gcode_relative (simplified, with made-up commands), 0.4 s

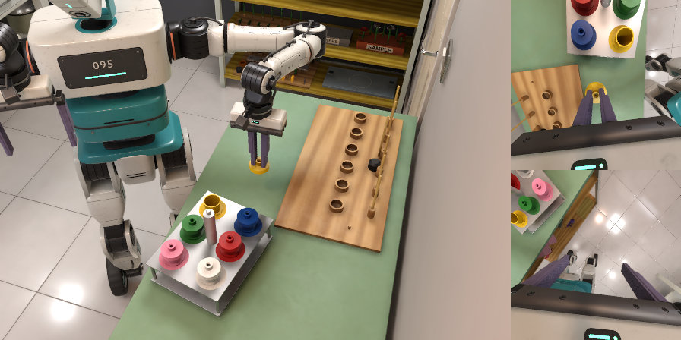R 341 -150 317, 0 0 -100, 0 -100 0, 128. L 355 350 168, -1 1 -100, -49 -87 -1, 16. Base. Camera 1232 155 1055, -68 14 -72, 21 98 -1

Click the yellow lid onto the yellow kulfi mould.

T2 G91 G1 X39.0 Y-87.0 Z-3.2 A-0.3 B-0.2 C0.5 S10.8
